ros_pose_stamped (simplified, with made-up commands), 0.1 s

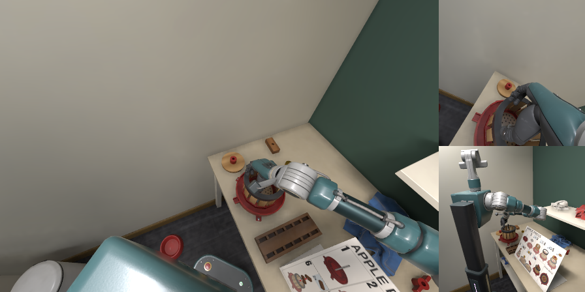R 421 14 189, -7 9 -99, 78 62 0, 54, tips 15 12 124, 24 81 125, 6 81 125, -10 40 65, -21 39 60. Base. Camera 122 25 762, 56 23 -80, 39 -92 0
pose: {position: {x: 0.4215, y: 0.0143, z: 0.1890}, orientation: {x: -0.433, y: -0.900, z: -0.025, w: 0.051}}
gripper: {position: 0.0538}
thumb: {thumb_x: 0.0146, thumb_y: 0.0123, thumb_z: 0.1242}
index: {index_x: 0.0239, index_y: 0.0807, index_z: 0.1253}
middle: {middle_x: 0.0059, middle_y: 0.0815, middle_z: 0.1253}
ring: {ring_x: -0.0096, ring_y: 0.0396, ring_z: 0.0652}
little: {little_x: -0.0214, little_y: 0.0394, little_z: 0.0596}
base: {forward: 0.0000, left: 0.0000, turn_left: 0.000}

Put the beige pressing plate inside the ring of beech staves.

pose: {position: {x: 0.4532, y: 0.0551, z: 0.1833}, orientation: {x: -0.434, y: -0.898, z: -0.017, w: 0.069}}
gripper: {position: 0.0540}
thumb: {thumb_x: 0.0147, thumb_y: 0.0116, thumb_z: 0.1239}
index: {index_x: 0.0239, index_y: 0.0808, index_z: 0.1253}
middle: {middle_x: 0.0059, middle_y: 0.0814, middle_z: 0.1254}
ring: {ring_x: -0.0097, ring_y: 0.0402, ring_z: 0.0656}
little: {little_x: -0.0212, little_y: 0.0395, little_z: 0.0597}
base: {forward: -0.0001, left: 0.0000, turn_left: 0.000}
